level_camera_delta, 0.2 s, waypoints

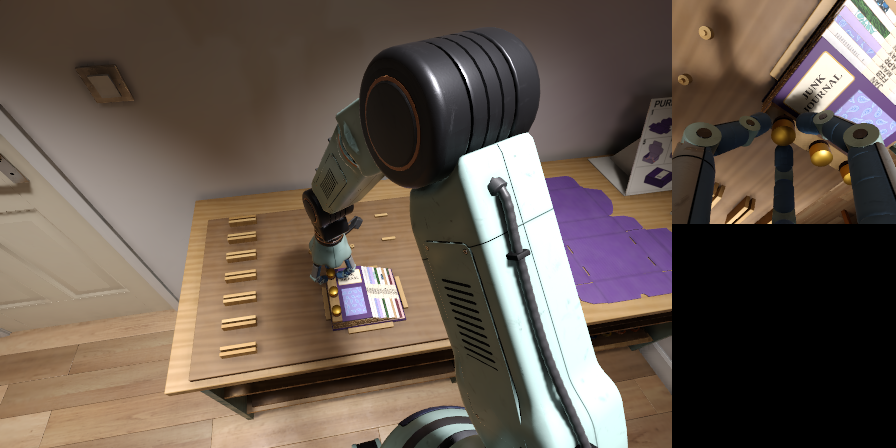R -12 678 387, 1 100 -1, 28 -1 -96, 27, tips 0 -22 147, 18 11 146, -18 11 146. Base. Head -9 52. Camera 765, 0 78 62, 100 0 0

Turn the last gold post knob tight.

R500500500500496500499t500501500i500500500m500500500 B500500500
